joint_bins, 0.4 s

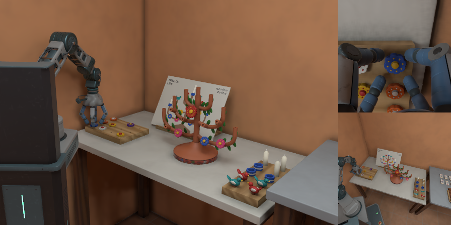R joints -27 49 45 92 0 43 -26, 610 -84 59, 0 0 -100, 100 7 0, 52, tips 0 -36 157, 36 0 157, 0 36 157, -36 0 158. Torso joints 574. Base. Camera -1284 -445 712, 95 -2 -30, -2 -100 2

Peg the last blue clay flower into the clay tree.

129 127 134 127 128 123 128 83 128 128 128 128 128 128 128 128 128 128 128 128 128 128 128 128
